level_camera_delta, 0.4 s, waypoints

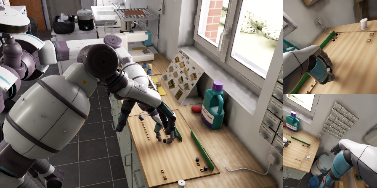R 11 443 540, 0 100 0, 100 0 4, 119, tips 21 -14 152, 30 130 154, 6 130 155. L 136 894 975, 0 100 0, -96 0 27, 29, tips 21 -33 153, 30 -83 155, 6 -83 154. Base. Camera 922, 0 52 85, 100 -1 0

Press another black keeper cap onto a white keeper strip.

R500500500t500500500i500500500m500500500 L499499502500500499495t500495500i500503500m500504500 B500500500
